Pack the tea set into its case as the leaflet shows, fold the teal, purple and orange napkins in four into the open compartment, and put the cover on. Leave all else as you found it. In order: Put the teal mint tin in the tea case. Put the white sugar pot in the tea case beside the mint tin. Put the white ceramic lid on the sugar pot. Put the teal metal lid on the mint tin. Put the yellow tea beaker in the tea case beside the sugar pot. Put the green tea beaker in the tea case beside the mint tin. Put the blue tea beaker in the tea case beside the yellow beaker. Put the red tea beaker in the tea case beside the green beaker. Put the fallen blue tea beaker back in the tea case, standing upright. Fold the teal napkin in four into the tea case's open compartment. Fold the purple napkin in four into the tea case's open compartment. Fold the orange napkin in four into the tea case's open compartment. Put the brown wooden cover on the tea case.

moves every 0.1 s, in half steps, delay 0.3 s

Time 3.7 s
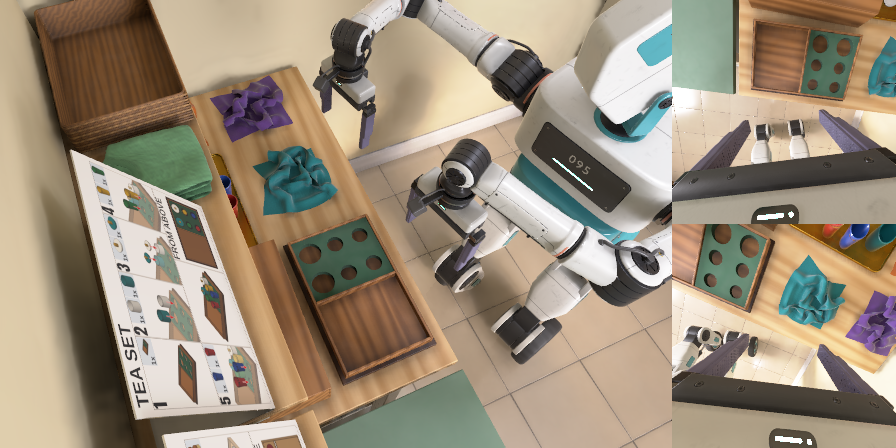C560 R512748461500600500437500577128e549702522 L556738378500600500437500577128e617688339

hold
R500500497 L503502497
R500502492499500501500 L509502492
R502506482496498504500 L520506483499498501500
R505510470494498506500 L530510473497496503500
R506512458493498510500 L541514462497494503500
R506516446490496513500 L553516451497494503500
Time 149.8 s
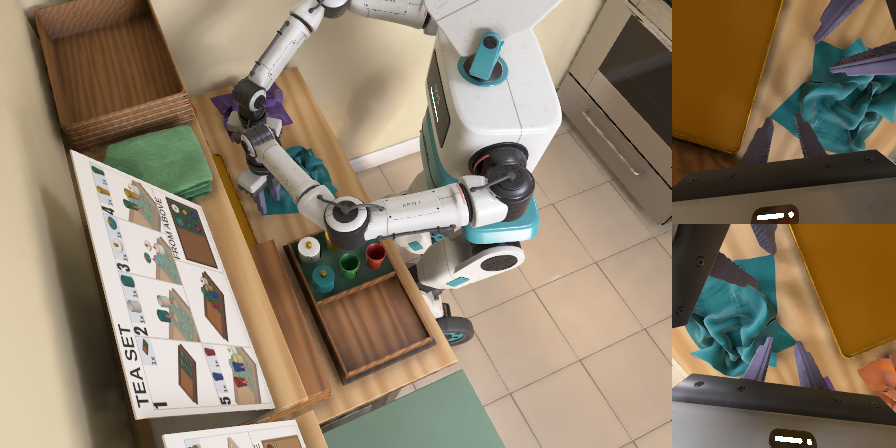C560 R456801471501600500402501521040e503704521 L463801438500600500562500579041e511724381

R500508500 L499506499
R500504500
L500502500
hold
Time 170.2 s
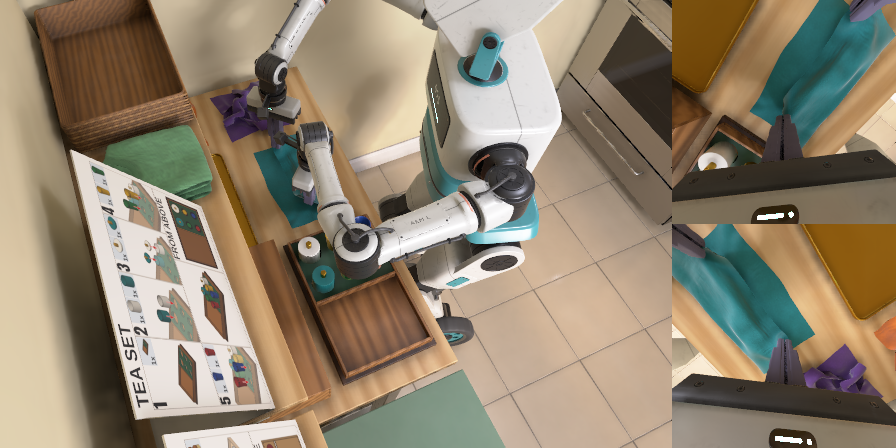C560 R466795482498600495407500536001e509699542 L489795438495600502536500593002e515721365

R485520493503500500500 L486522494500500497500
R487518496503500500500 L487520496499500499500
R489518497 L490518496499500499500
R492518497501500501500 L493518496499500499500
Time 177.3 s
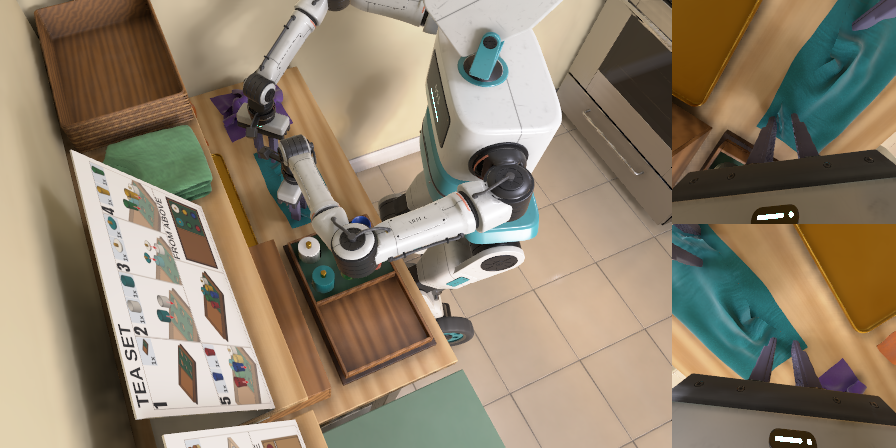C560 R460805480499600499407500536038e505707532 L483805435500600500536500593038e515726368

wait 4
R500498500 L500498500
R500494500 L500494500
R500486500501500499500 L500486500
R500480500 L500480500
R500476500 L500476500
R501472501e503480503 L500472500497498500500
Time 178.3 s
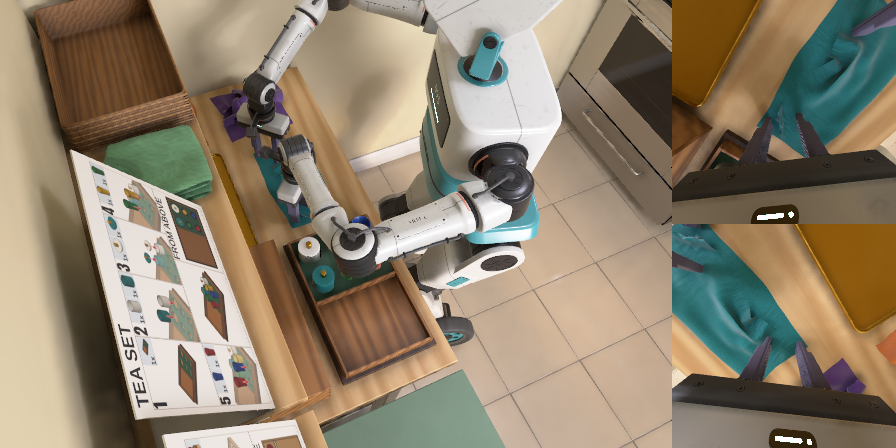C560 R460804480499600499407500536044e505706533 L483804435500600500536500593044e515726368

R503466500497502500500e506476509 L499468501497496500500
R506464500496506501500e507474513 L499464501500494500500
R511458500496508501500e511476523 L497458503500492500500
R513454502494510503500e514474528 L496454504500488500500
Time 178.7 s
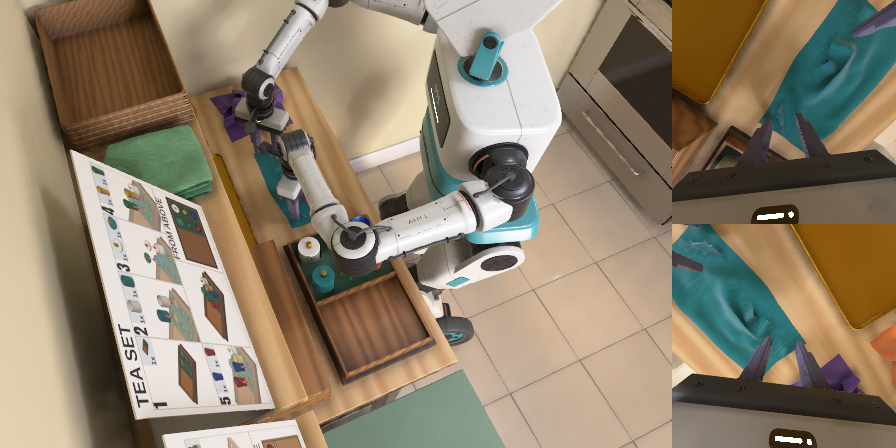C560 R460799480500600500407500536044e505703533 L483799435500600500536500593044e515723367

R514452503494512503500e517468528 L497452506500488500500
R514452503494514503500 L496452504500488500500
R514456500494512503500 L496456504500488500500
R511462500493510501500 L496464504500490500500
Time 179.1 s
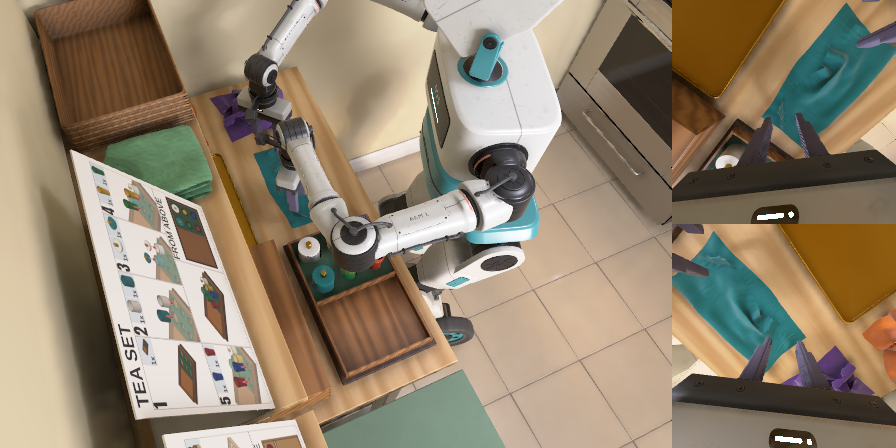C560 R462790480498600496409500542044e507698538 L482790436500600499530501595044e514719368

R507474501496508501500 L496472504500492500500
R506484500497504500500 L499484501
R503492500 L499494499
R500498500
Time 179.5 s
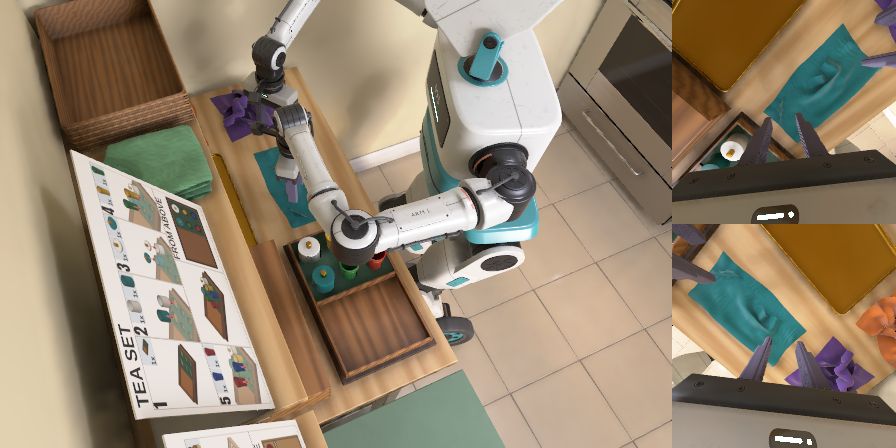C560 R465781480495600492413500550044e511692543 L482781436500600500521501598044e513714369

hold
hold
hold
R497504500500504500496 L499504499500496500496
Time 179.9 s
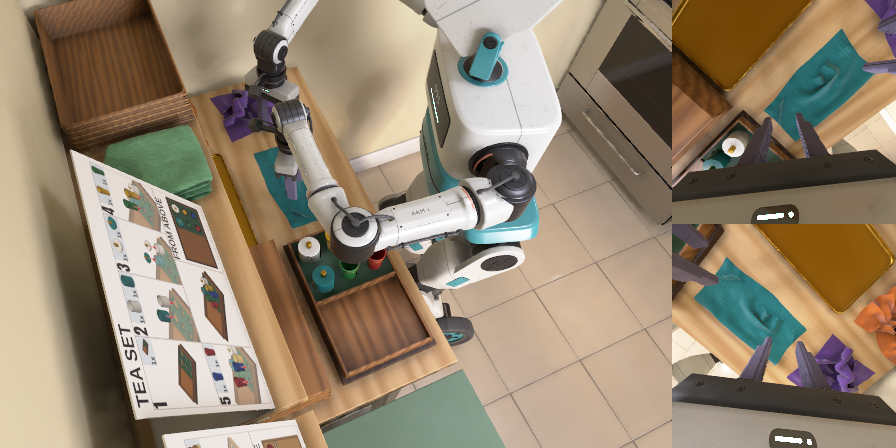C560 R465778480495599491414501551044e512691545 L481779437500600500520500598044e513713369

R494508500501508499492 L499508496500492500493
R490516498503512497500 L497516491499486499500
R486524497503518497489 L496524490500478500489
R479530498503526497500 L494530489500472500500
R477534497503530497496 L494534486500470500496
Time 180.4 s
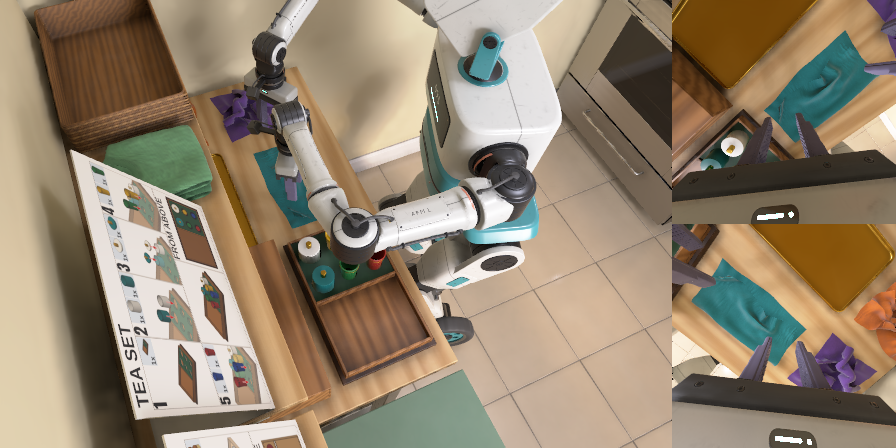C560 R465780480496600492416501555044e511692544 L481780436500600499516501599043e513714369

R477536497504530496500e485516467 L493536484500468500500
R479536498504530496497e486514466 L493536484500468500497
R477534497503530497500 L494534486500468500500
R477534497503530497500 L494534486500468500500
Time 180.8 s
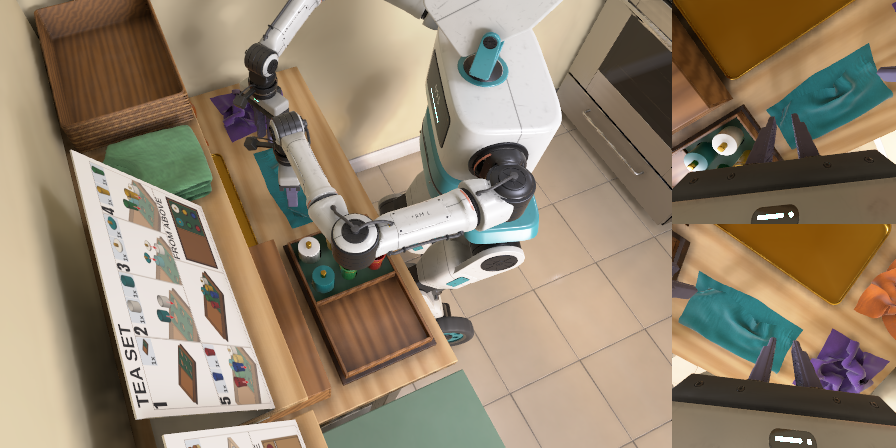C560 R460786480497600495429502570030e508695539 L480786433500600499495501600030e514717367

R480534497503528497500 L494534486500470500500
R483532497504524499500 L494532489501476501500
R487528498503516500500 L497528491501482501500
R493526501501510499500 L500528494500490500500
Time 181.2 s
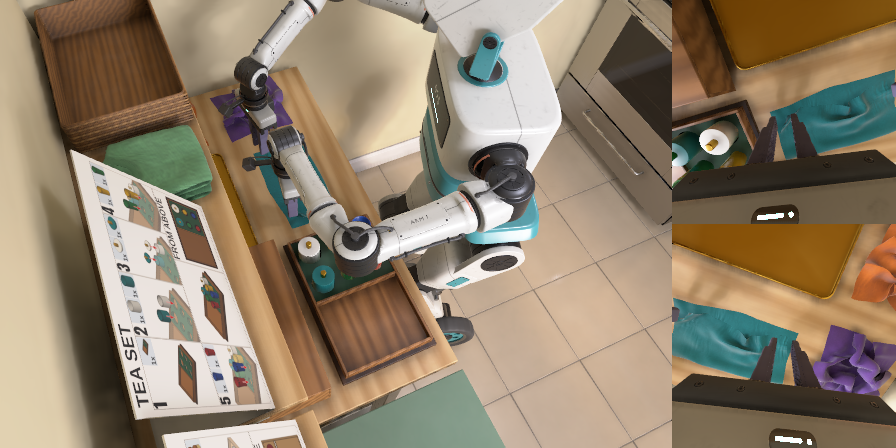C560 R456794479499600498446501584027e505699532 L479794430501600499471501596027e515721366

R497524500 L499524499500496500500
R500524500 L500522500
R500520500 L500520500500500500500
R500518500 L499518501
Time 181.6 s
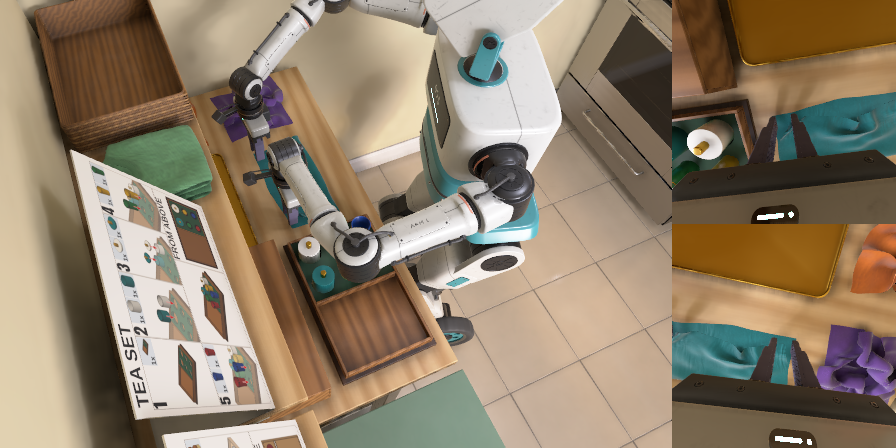C560 R453800479501600500456500590027e504704527 L478800428500600500460501591027e516724364

R500512500 L499512501
R500508500 L500508500
hold
hold
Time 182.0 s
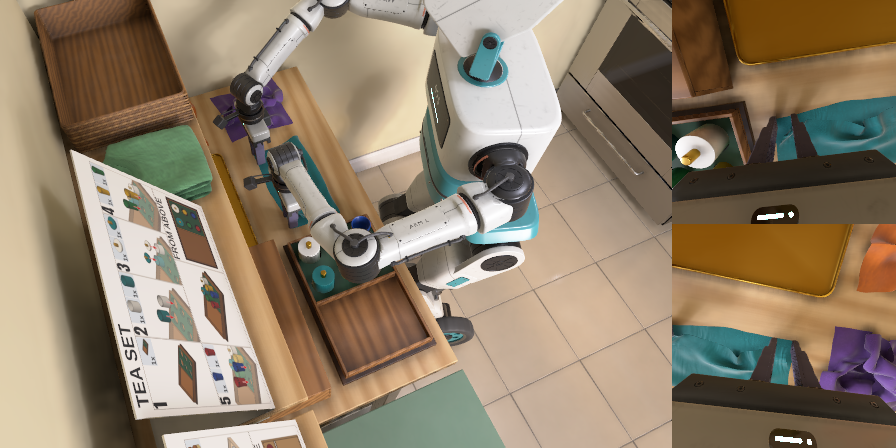C560 R453805479501600500456501590027e503707526 L478805428500600500459500591027e516726365

hold
R499500499
R496500499
R494500497
hold
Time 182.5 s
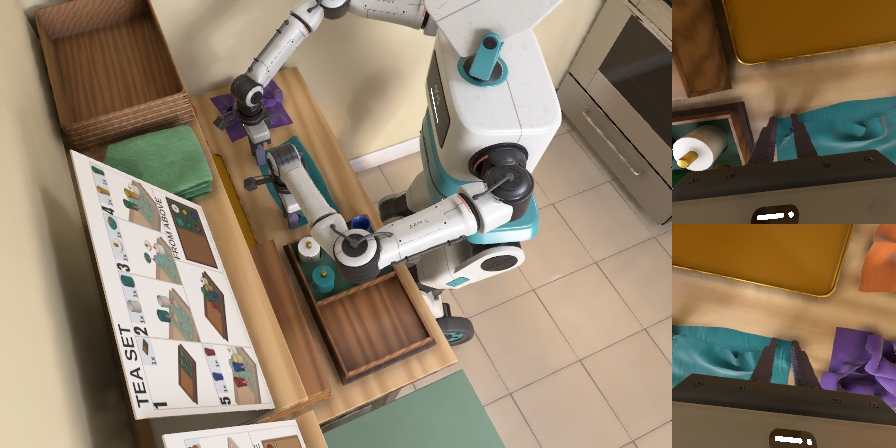C560 R453805479501600500456500590027e503708526 L478805428500600500460500591027e516727365

R499500499
hold
hold
hold
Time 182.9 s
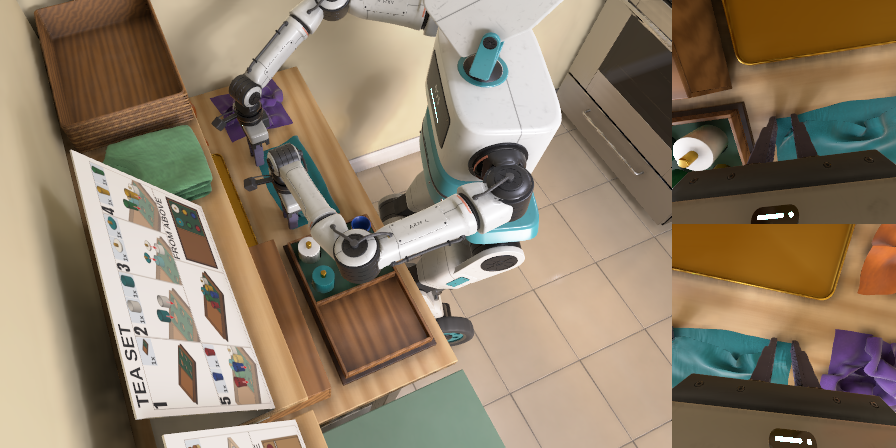C560 R452805478501600500456500590027e503708525 L478805428500600500460500591027e516727365

R500502500 L500502500
R500506500 L500504500
R500508500 L500504500
R500508500 L500504500
R500510500
hold
L500504500
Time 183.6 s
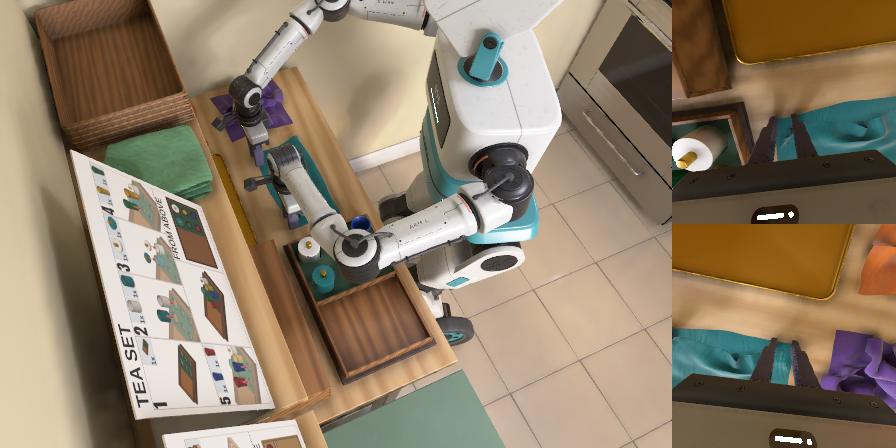C560 R452806478501600500456500590026e503709525 L478806428500600500459500591027e516727365

R500508500 L500506500
hold
hold
L500504500
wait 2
R500508500500500500496 L500504500500500500497
R501508499 L499504501
R501510499500500500492 L497506503500500500493
R503508497 L499504504
R503508497500500500497 L500504503499500499497
R503510497 L499506504
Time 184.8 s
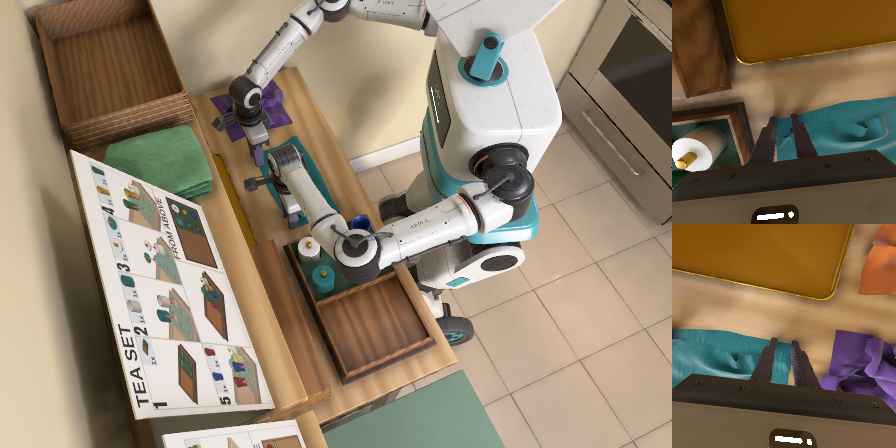C560 R452806478500600500456500590026e503709525 L478806428500600500459500591026e516727365

R503510497500500500496 L497504503500500500496
R503510494 L497506503
R504510496499500499497 L497506503500500500497
R504508496 L499506504
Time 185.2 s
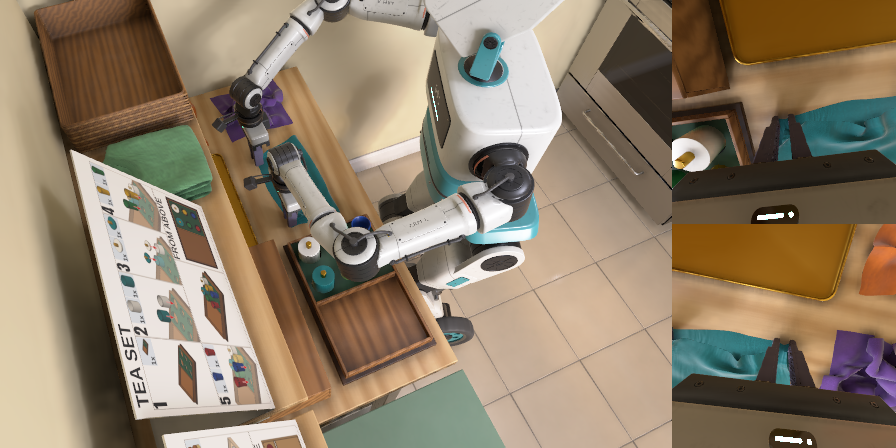C560 R453806478500600500456500590017e503709525 L477806429500600499459501591017e516727366

R503510497500500500497 L499506504500500500497
R504510496
R503510497500500500497 L500506503500500500497
R501510496 L499508504
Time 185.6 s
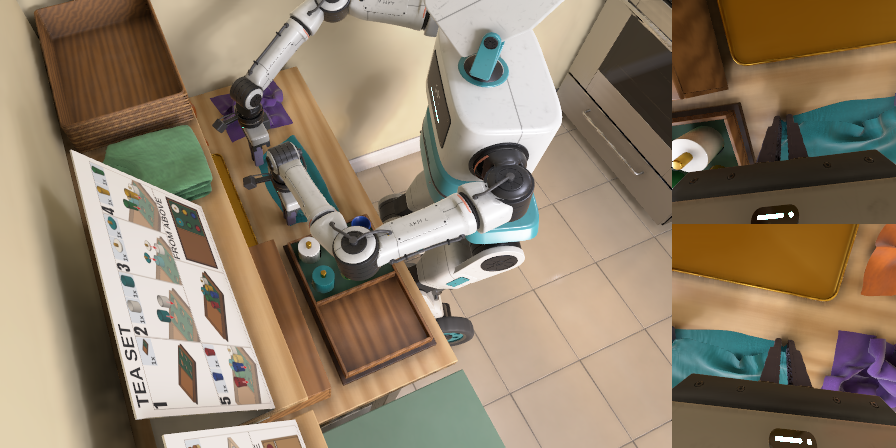C560 R453806477500600500456500590011e503709525 L477806430500600499459501591011e515727367

R503510497 L499508504
R503510494 L499506504
hold
L499508501
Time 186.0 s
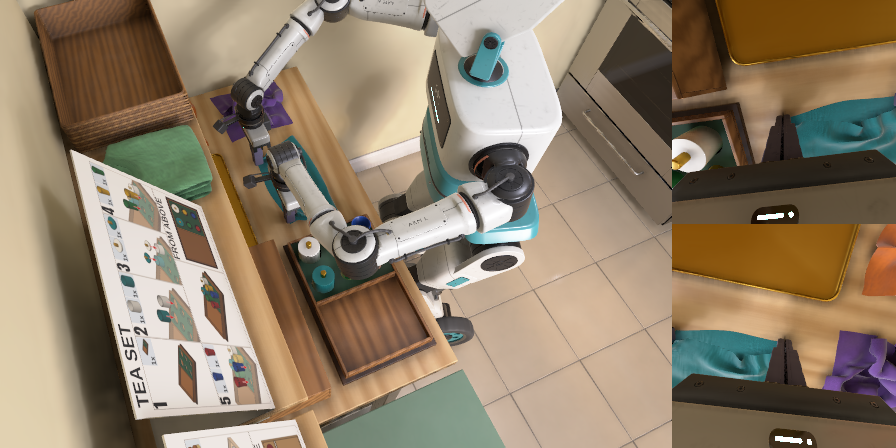C560 R453806477500600500456500590002e503709524 L477806430500600499459500591002e515727367

hold
L499506501
hold
hold
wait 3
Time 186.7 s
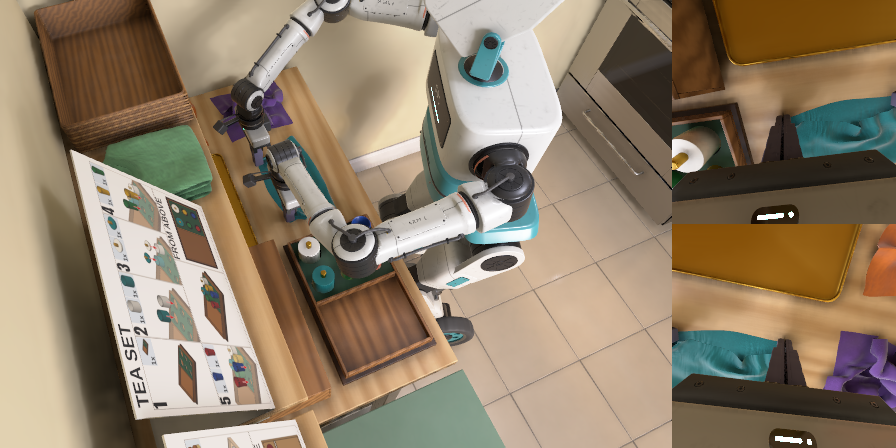C560 R453806476500600500456500590002e503709524 L477806431500600499460501591002e515727368

hold
R503506497 L499502499
R503500497 L499498499
R503490500499502499500 L499488499
R501478501500504500500 L499474499
R499466501500504503500 L499464499500500503500
R499458501497504506500 L496458499499500507500
R497454500494502508500 L496454499497500508500
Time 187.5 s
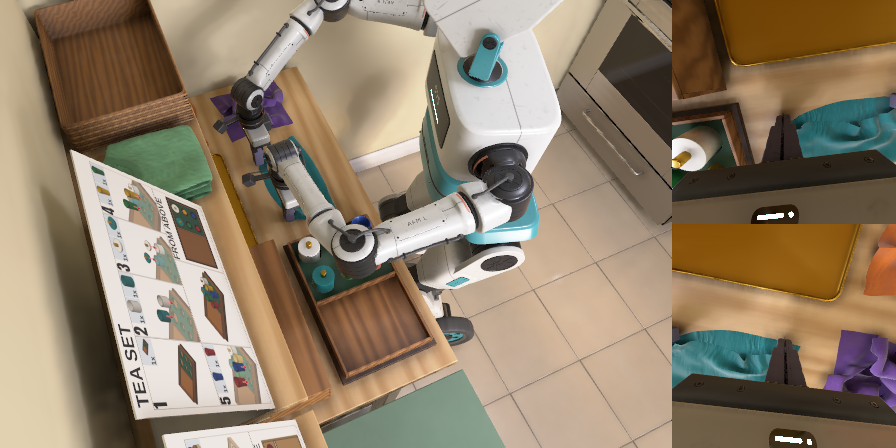C560 R454804476500600500457500590002e503708524 L476804431500600499460501591002e515727368

R497454500494502511500e510460524 L497454497494500511500
R497454497493502513500 L494454497493500513500
R497452497494500514500 L493454496493500513500
R496454499494500514500 L494454497494500514500
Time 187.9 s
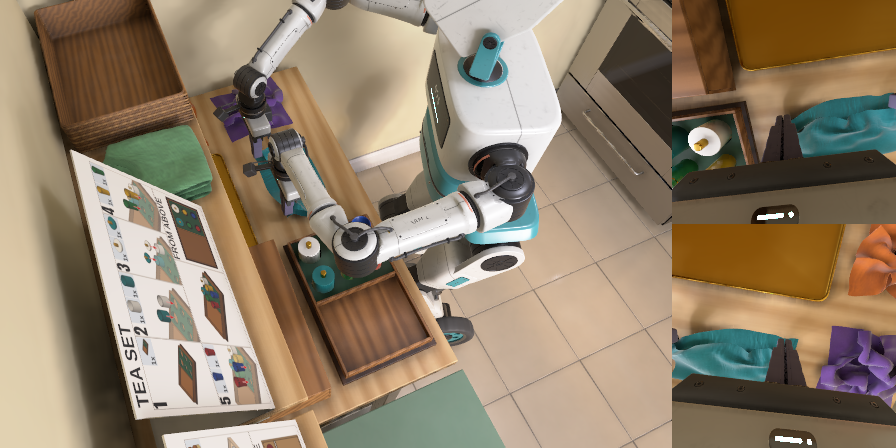C560 R453795476495600497459500591002e504703529 L476795430495600498460500591002e515722366

R496454499494500514500 L494452497493500515500
R494452497493500515500 L493452496493500515500
R493452499493500515500 L492452497493500515500
R493454499493500515500e518472524 L490454496493498515500
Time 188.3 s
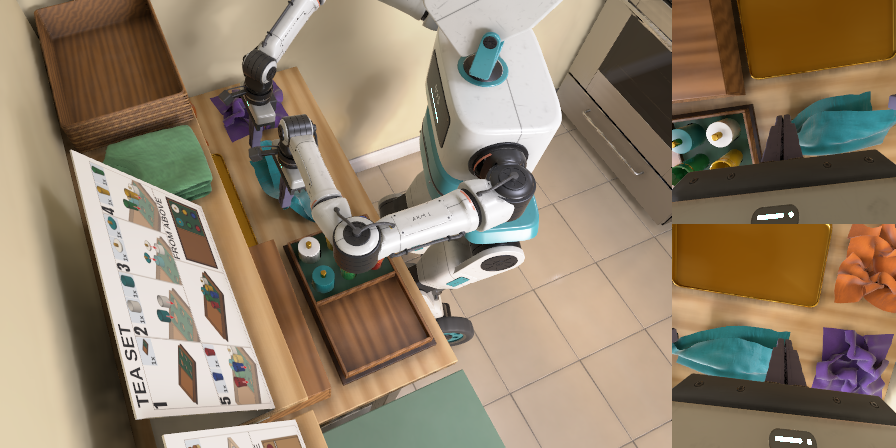C560 R452785476484598493460500592002e507695535 L475784430484598493460500592002e515716365

R492454497493500515500e518472521 L490454496493500515500
R492452494493500515500e518476521 L490452496493500515500
R490452496493500515500e520476520 L490452496493500515500
R490452496493500515500 L490452496493500515500
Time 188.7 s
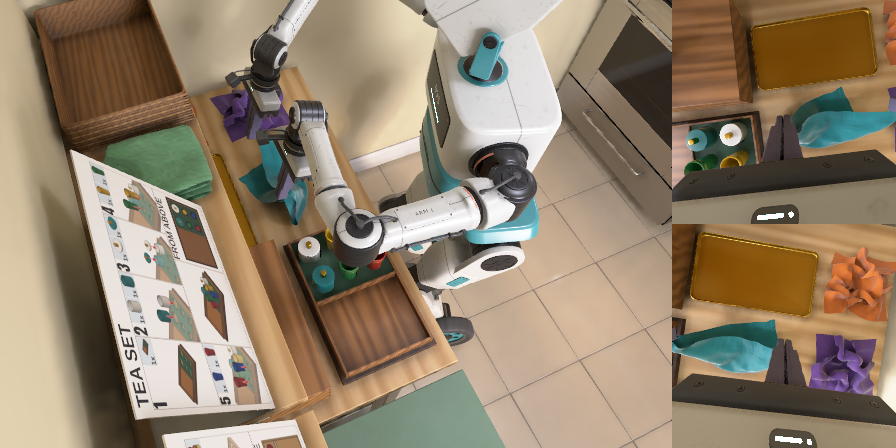C560 R451774475472595488460500591002e511689541 L473774429472595488459500591002e515710366

R492452497494500514500 L490452496493500515500
R490452496493500515500 L490452496493500515500
R490452496493500515500 L490452496493500515500
R490452496493500515500 L489452497493500515500
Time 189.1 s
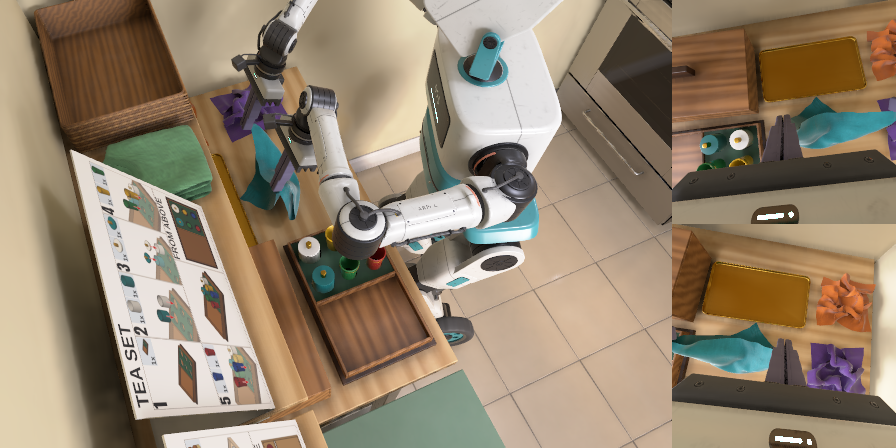C560 R449764474461591483460500591002e515683545 L470763428461591483460500591002e515704366

R490450496493500515500 L487452496493500515500
R490452496493500515500 L489452494493500515500
R490452496493500515500e518484513 L489452494493498515500
R490452496493500515500e517484511 L489452494493500515500e508460509
